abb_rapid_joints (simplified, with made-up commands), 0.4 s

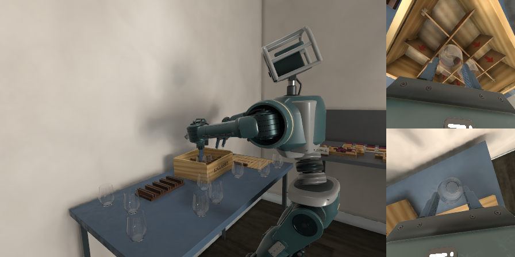R joints 92 40 -113 59 -88 55 31, 650 -366 888, 34 -6 -94, -18 -98 0, 58. L joints 80 8 -83 67 78 -86 -88, 545 -3 910, 6 -6 -100, 56 -82 8, 57. Torso joints 391. Base. Camera -258 988 1281, 65 -75 -15, -76 -65 -4
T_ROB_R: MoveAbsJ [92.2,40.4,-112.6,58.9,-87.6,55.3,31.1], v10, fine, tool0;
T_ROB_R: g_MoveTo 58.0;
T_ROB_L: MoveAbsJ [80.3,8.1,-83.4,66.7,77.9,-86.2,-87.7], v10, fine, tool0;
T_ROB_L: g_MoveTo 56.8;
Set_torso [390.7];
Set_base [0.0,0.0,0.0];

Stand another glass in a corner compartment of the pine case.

T_ROB_R: g_MoveTo 51.2;
T_ROB_L: MoveAbsJ [80.0,2.9,-84.5,57.4,78.7,-88.5,-91.6], v100, fine, tool0;
T_ROB_L: g_MoveTo 51.0;
